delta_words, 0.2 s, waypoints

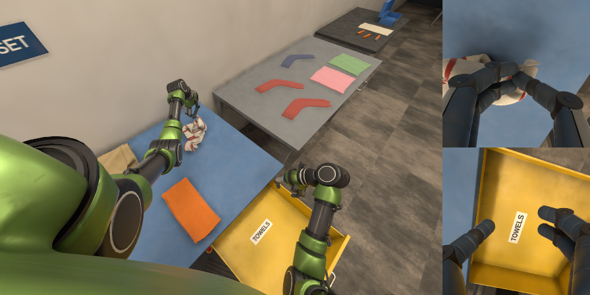R 284 700 266, 1 100 4, 90 1 -43, 50, tips 0 -34 145, 12 33 146, -12 33 146. L -162 706 730, 0 100 0, 60 -1 80, 0, tips 0 4 142, 12 -6 144, -12 -5 144. Base. Head 20 55. Camera 1603, 0 82 57, 100 0 0

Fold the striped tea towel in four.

R right 0 open 1t500500500i500501500m500501500 L right 2 up 27 near 12 tipnear 1t500478485i500517491m500516491 B500500500
